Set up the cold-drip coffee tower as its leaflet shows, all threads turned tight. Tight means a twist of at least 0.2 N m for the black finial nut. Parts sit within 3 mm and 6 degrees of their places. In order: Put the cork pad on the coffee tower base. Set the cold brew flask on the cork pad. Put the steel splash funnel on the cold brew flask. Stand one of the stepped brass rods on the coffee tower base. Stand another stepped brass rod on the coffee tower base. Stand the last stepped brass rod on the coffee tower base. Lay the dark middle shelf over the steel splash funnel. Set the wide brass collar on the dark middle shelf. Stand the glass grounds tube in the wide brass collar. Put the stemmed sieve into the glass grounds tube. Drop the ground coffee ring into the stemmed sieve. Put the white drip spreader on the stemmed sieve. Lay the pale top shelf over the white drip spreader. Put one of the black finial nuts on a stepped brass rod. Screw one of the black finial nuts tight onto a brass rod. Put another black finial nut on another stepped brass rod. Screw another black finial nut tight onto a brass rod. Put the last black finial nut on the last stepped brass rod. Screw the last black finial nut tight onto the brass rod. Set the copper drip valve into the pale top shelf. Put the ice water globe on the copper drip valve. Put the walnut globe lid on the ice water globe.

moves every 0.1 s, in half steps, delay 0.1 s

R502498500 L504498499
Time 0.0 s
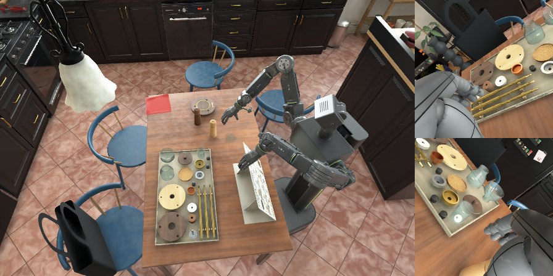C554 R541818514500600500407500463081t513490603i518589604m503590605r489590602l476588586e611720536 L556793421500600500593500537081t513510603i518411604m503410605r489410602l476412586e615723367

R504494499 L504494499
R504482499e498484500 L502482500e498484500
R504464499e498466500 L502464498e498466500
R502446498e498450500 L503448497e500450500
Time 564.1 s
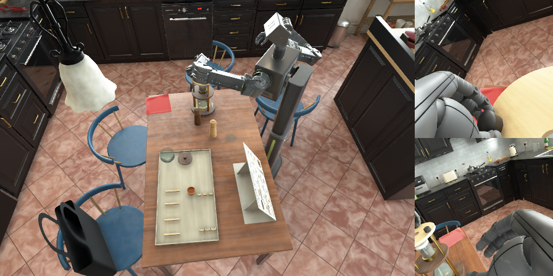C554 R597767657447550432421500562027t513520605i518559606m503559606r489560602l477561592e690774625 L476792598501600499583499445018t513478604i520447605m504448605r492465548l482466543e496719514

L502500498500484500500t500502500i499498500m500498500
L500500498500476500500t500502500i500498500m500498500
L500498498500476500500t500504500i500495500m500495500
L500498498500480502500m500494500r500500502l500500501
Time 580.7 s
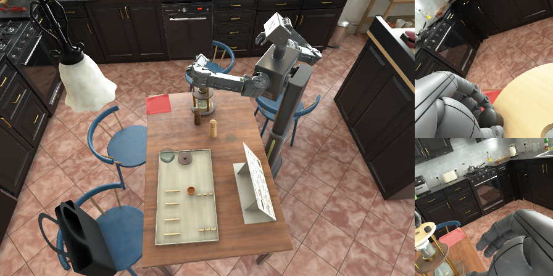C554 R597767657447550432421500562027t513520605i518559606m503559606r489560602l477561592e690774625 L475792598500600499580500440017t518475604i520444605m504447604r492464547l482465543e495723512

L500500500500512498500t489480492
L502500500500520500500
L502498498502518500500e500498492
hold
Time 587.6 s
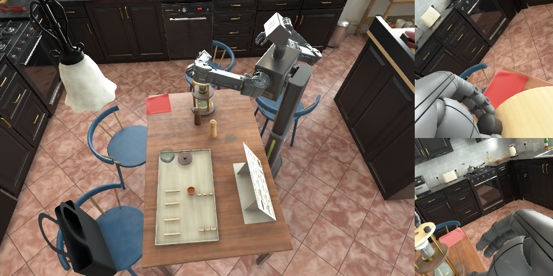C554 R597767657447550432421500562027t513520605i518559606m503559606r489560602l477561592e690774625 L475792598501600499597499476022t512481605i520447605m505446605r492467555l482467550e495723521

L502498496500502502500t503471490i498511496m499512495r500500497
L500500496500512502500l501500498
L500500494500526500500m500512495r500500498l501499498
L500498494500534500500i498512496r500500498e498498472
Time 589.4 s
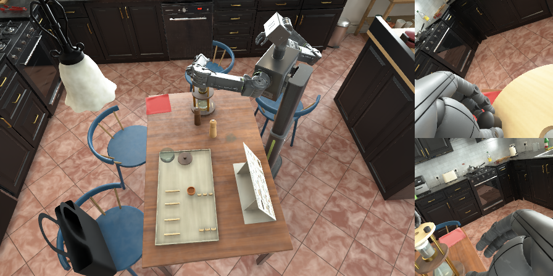C554 R597767657447550432421500562027t513520605i518559606m503559606r489560602l477561592e690774625 L476792598500600499578499438016t516476604i520448604m505447605r492465548l482465543e495723512

L500498496502502500500t492476490r500499500
hold
hold
hold
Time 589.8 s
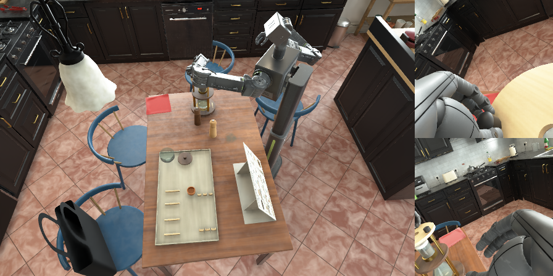C554 R598767657446550432421500562027t513520605i518559606m503559606r489560602l477561592e690774625 L476792598500600500577500437016t516476604i520448604m505447605r492464547l482465542e494723511

hold
L500500496500510500500t492476490i499509497
L500500496500518500500
L500498496500518500500
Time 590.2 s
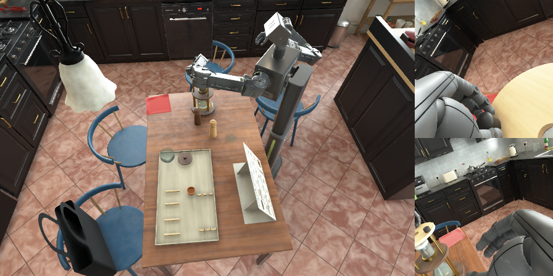C554 R598767657447550432421500562027t513520605i518559606m503559606r489560602l477561592e690774625 L476792598500600500576500435016t515476604i520449604m505447605r492464547l482465542e494723511

hold
Lt491476490i498508497
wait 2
Lt495488497i499504499m500506498
L498500494500500500500t501500500i501500500m500501500
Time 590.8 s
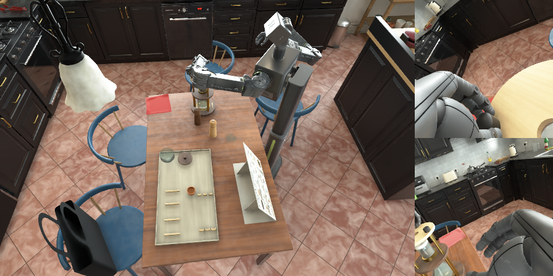C554 R598767657447550432421500562027t513520605i518559606m503559606r489560602l477561592e690774625 L476792598500600500572500430016t515476604i520449604m505447605r492464547l482465542e494724510

L498500494500496500500t500501500i501499500m500499500
L498500496500490500500t499501500i501498500m500498500
L500500496500478500500t498501500i500498500m500498500
L500498498500464500500t499502500i500497500m500497500e502492524
L500498498500444500500t498504499i499494500m500495500r500500502l500501503
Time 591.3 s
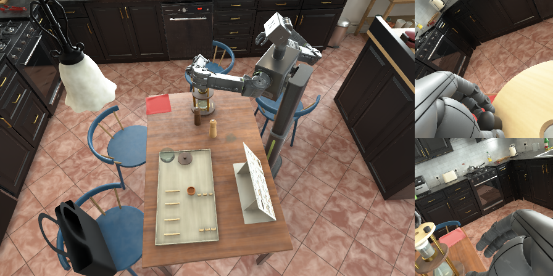C554 R597767657447550432421500562027t513520605i518559606m503559606r489560602l477561592e690774625 L476792598500600499576500435021t516479605i521446605m505445605r492464547l482465542e494724511

L500498498500432500500t497504500i499493501r500501503
L502498498500446500500t497502500i499495501r500502506l501502505
L502498498500470500500l500501502
Lr500500503l501502503
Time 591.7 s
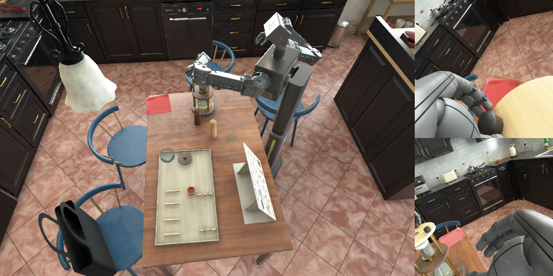C554 R597767657447550432421500562027t513520605i518559606m503559606r489560602l477561592e690775625 L475792598501600500593499464030t513483604i520440605m505440605r492465550l482466546e495723517

Lr500500502
Lr500500502l501501502
L500496498t500502500i500498500m500497500
L500476498t500508500i500492500m500491500l500500501
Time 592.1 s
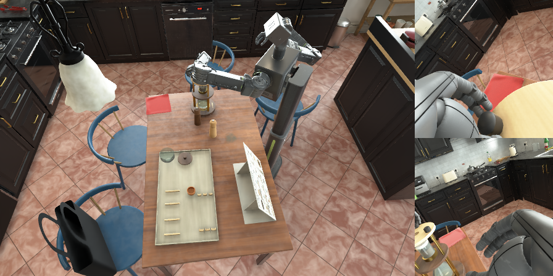C554 R597767657447550432421500562027t513520605i518559606m503559606r489560602l477561592e690775625 L475792598501600500595499468030t513482605i520439605m505440605r492466554l482468549e495723518

L502454492502498500500t500513500i500487500m500486500r500500501e504476484
L502444464510494498500t500516500i500484500m500484500e504472450
L502454430516492496500l500499501e503482412
L501486396520490494500e505504378
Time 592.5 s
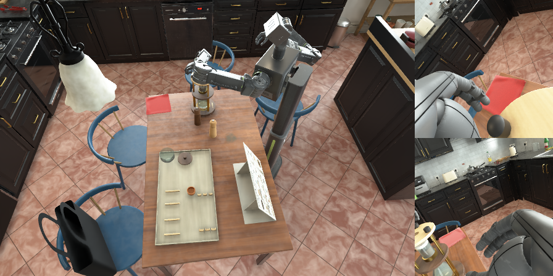C554 R597767657447550432421500562027t513520605i518559606m503559606r489560602l477561592e690774625 L475786597501600501595500469054t512494605i520427606m505427605r492466555l482468549e495720515

L501516374522490494500e511528360
L503538364520490494500e521544354
L503546362520490494500e535552352
L505548364518490494500e551554352
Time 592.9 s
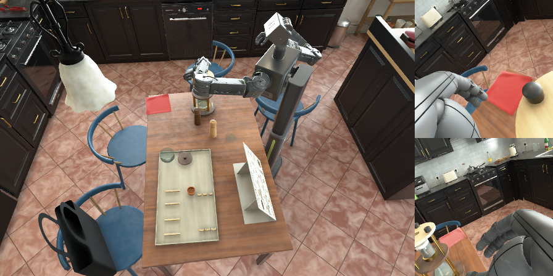C554 R597767657447550432421500562027t513520605i518559606m503559606r489560602l477561592e690774625 L475787578503599514597500475067t512500605i520421606m505421605r492466556l482467550e497723492

L505548364518490496500
L507546366518490496500
L505546364516490496500
L503546364514490496500
